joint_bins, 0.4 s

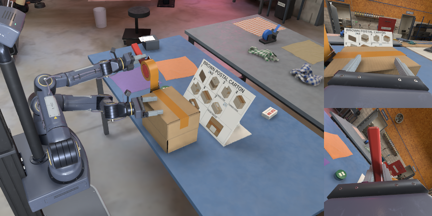R joints -85 84 -83 79 134 -8 -131, 624 145 304, 100 0 0, 0 -51 86, 22. L joints 2 108 94 104 -9 -88 -118, 543 -149 204, 97 -26 -4, -26 -97 0, 100. Torso joints 420. Base. Camera -39 -1156 1083, 41 68 -61, 86 -51 1

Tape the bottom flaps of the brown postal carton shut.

128 128 127 130 128 130 129 0 128 128 128 128 128 128 128 232 128 128 128 128
